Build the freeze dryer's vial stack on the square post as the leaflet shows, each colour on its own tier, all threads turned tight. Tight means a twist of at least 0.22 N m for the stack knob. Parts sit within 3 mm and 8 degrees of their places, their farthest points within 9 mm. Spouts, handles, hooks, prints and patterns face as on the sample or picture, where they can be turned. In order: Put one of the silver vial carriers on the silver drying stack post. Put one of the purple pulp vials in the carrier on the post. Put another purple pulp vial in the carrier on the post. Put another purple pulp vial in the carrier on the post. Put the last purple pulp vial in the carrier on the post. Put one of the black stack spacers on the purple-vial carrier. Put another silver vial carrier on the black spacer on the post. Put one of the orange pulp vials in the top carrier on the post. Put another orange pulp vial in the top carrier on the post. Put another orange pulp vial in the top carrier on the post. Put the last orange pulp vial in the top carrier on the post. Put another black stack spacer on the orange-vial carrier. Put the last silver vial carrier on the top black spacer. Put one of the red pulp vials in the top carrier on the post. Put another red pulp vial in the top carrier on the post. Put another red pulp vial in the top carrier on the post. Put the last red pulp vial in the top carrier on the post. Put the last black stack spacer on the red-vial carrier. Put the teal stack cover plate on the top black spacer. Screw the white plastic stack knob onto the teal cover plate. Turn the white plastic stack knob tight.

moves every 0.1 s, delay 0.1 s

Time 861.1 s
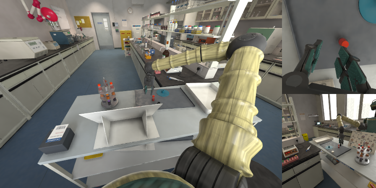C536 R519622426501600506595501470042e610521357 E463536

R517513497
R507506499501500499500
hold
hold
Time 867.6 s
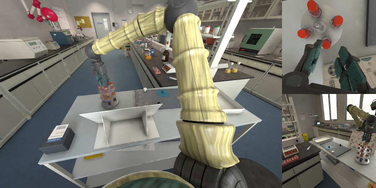C536 R431586407504599511595500468041e536491361 E463536

R548494502508503497500
R550507502508503497500e535490487
R549514502508503496500e532494489
R548520502508504496500
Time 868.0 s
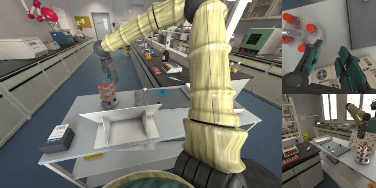C536 R450582408508597522593501464041e551485354 E463536

R547522502508504496497
R546523501508503496500
R546524501508503496500e519497492
R546525501508504496500e517498493
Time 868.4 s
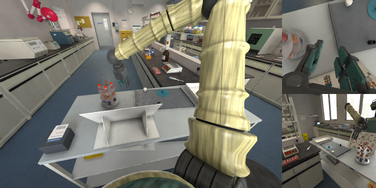C536 R471592409514593533591501460038e561482349 E463536

R547525502507504496500e514497493
R546524502507503495500e511497493
R545523501508503495500e509498494
R546524501508504495500e508500496
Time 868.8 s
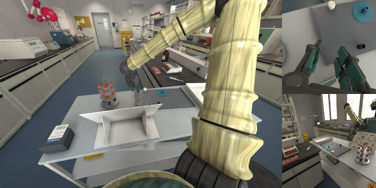C536 R492603410521588543589500455038e568481346 E463536

R546524502508504496500e508501498
R546524502508503496500e507502500
R546524502507503495500e506505504
R546525502507504495500e506508507
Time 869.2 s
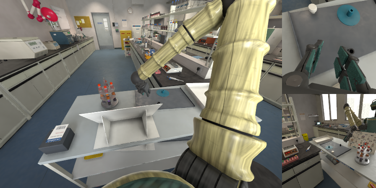C536 R512613410528581551587501451038e573482345 E463536

R545526502507504495500e507511509
R543525501506503496500e511513510
R538523501504502497500e513514509
R527519500502501498500e510512508
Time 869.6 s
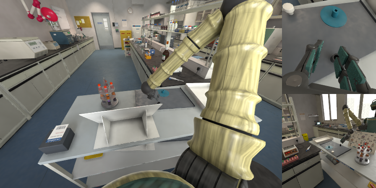C536 R532624411536574557585501447038e578486348 E463536

R516513500
R506505501501500499500
R501501500
hold
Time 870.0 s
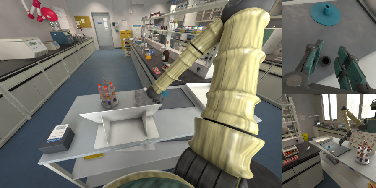C536 R540631411537572559584500446038e581490350 E463536

hold
R500505500
R500511500
R500515500
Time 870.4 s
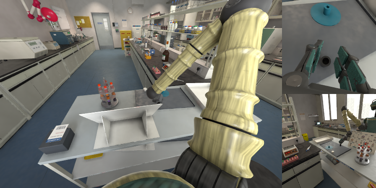C536 R540631411537572559584500446038e581491351 E463536

R500516500e500514513
R500512500
R500507500
R499502499
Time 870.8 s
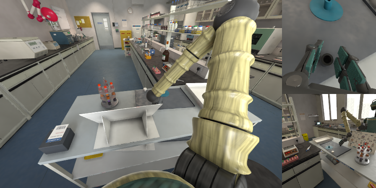C536 R540638411538572559584500446038e580495356 E463536

hold
hold
R500500500500500500478
hold
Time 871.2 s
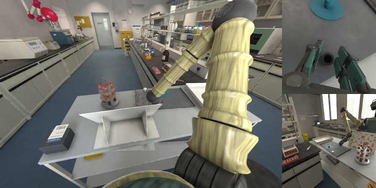C536 R540638411537572559584500446038e580496357 E463536

hold
hold
hold
hold
R499496499
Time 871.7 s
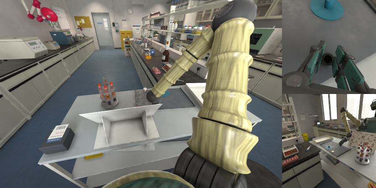C536 R540639411537572559584500446027e580496357 E463536

R498489499
R491480500e497487489
R478472502e489483488
R466468503e480480489
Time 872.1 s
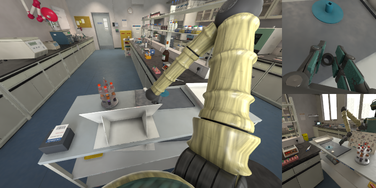C536 R537633411537572559584500446027e579493354 E463536

R460468503500499500500e475481490
R457469504e474483491
R457470504500499500500e474485492
R456470504e474486493
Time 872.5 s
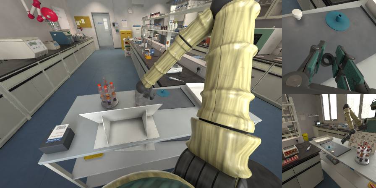C536 R520619413537572559585500447027e569485349 E463536

R455471505500498500500e475488493
R455472504e475489494
R456472504e475491494
R455471504500499501500e475491494
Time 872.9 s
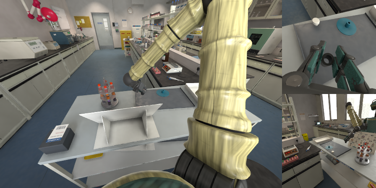C536 R500606415536572560586500448027e557479347 E463536

R455472504e476493494
R456472504500498500500e475494495
R456472505e475495496
R455472505e475496496
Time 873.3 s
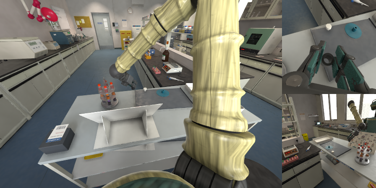C536 R481594417535572560587500450027e546476344 E463536

R455472504501499500500e474497496
R455472504501498500500e474498496
R455471504e474498496
R455472504e473500497
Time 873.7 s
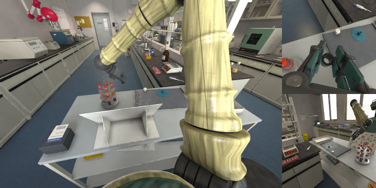C536 R461581419534572561587500451027e534474343 E463536

R454474505500498500500
R453476505
R453477504
R454483504501499501500e469507501
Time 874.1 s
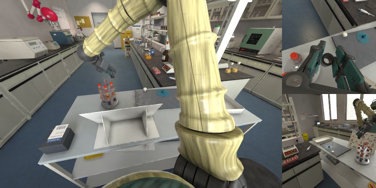C536 R441570422533572561588499452027e521475341 E463536

R459491504e471510503
R471501503e476509503
R484509501
R494509500
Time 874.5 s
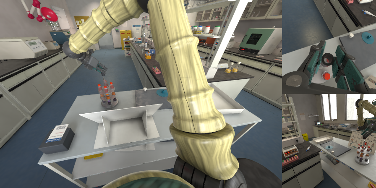C536 R426568423533572561588500453027e508479342 E463536

R499504500500499500500
R500501500
hold
hold
hold
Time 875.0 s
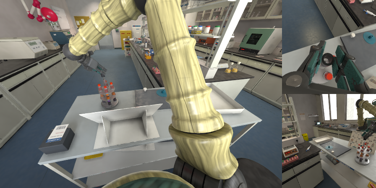C536 R425570423532572562589500454027e506480343 E463536

R500503500
R500507500
R500511500
R500512500
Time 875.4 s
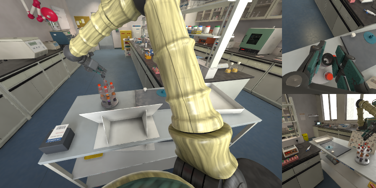C536 R425572423532572562589500454027e506480343 E463536

R500512499
R500512499
R500517500e496506506
R500523500e495508508
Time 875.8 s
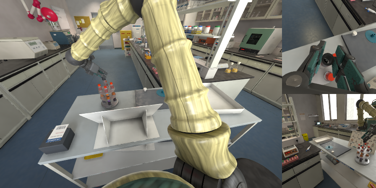C536 R425578423532572562589500454027e504481344 E463536

R500531500e492510508
R500533500e490511508
R500526499e492509506
R500514500e495505504
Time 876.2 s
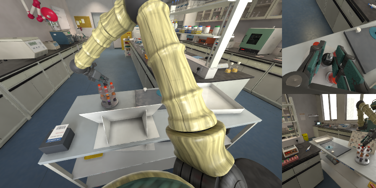C536 R425591423532572562589500454027e501486347 E463536

R500504500e499502502
R500501499e500501501
Re500501500
hold
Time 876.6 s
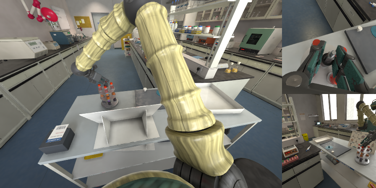C536 R425593424532572562589500454027e499487349 E463536

R500500500500500500512
hold
hold
R499500499
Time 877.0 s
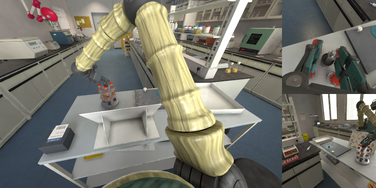C536 R425593424532572562589500454039e499487348 E463536

R499498499
R500492500
R501484501
R504473504500501500500e512492497
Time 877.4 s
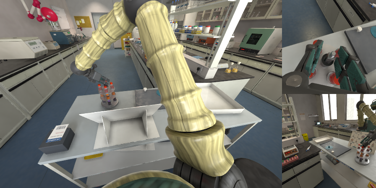C536 R425591424532572562589500454039e500486348 E463536

R509465510499502501500e518492499
R517472520498503501500e521496504
R525485529498504501500e520502510
R533500532498505501500e522505514
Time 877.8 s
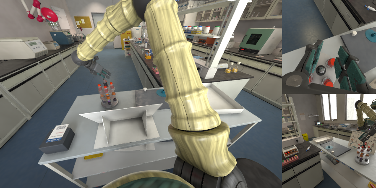C536 R430579430533573559587500451039e507484348 E463536

R539510530498506502500e525507516
R544515525498507502500e527507516
R547517520497507502500e529507514
R548519516497506502500e531506512
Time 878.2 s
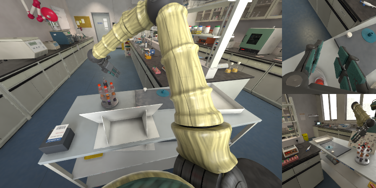C536 R448584442537576553582501443039e517487354 E463536

R547519513497506502500e531506511
R548520511497507502500e531507510
R548521510498507502505e532508510
R548521509498506502500e532508509
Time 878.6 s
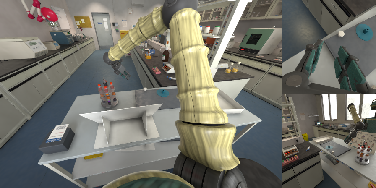C536 R469592448539580546576501435039e531489359 E463536

R549521508497506502500e532508508
R548521508497506502500e532509507
R548521508497507502500e533510507
R548520508498507502500e533511506
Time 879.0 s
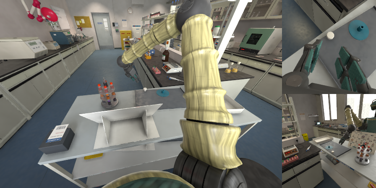C536 R491602451540583539570501428044e546493363 E463536

R549520508498506502500e533512505
R549520508498506502500e533513504
R548520508498507503500e532513504
R548520508498507503500e532514503
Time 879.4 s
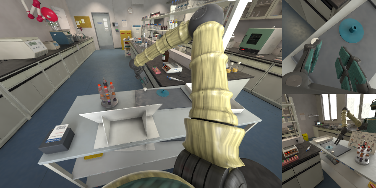C536 R512611455540586532562501422044e561498365 E463536

R549519507498506502500e533515502
R549518507498506502500e533515501
R549517508498507503500e532515500
R549517508498507503500e532516499
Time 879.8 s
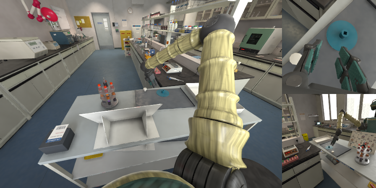C536 R534620458539588526554500416044e575505365 E463536

R549517507498506502500e531517498
R547517507499504502500e528516498
R542516506500503501500e524515498
R530514504
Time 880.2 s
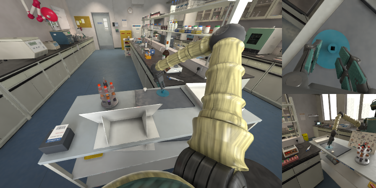C536 R555628461537591520547500412044e589512365 E463536

R517511502
R506504501
hold
R499498498500500500500
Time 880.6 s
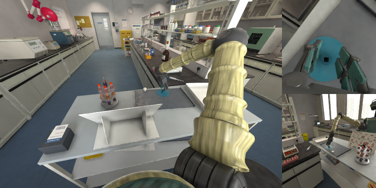C536 R562632462537591520547500411044e593516364 E463536

hold
R499500499
R499506500
R500512500
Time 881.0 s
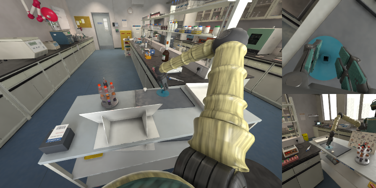C536 R562632462537591520547500411044e594516365 E463536

R500516500
R499517500e498509506
R499512499
R500507499
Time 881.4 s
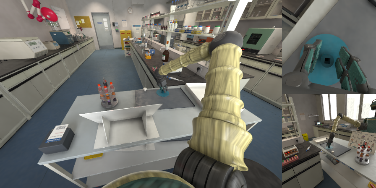C536 R562639463537591520546500411044e593518367 E463536

hold
hold
R499499499500500500474
hold
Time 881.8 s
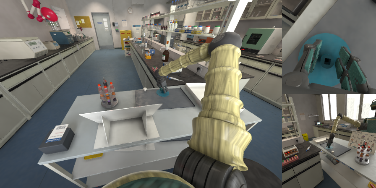C536 R562640463537591520546500411044e592519367 E463536

hold
hold
R499498499
R498491499
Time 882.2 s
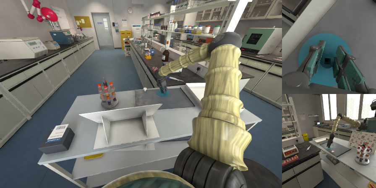C536 R562640462537591520546500411029e592519367 E463536

R495483498
R483474494500499500500e497487494
R470468490e492483494
R460465488500498500500e486480495
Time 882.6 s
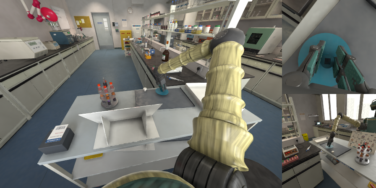C536 R557633461537591520547500412029e591516365 E463536

R455466486500496500500e483480495
R454468485500495500500e482482496
R454470485500496500500e481484496
R454470487500496500500e480485497
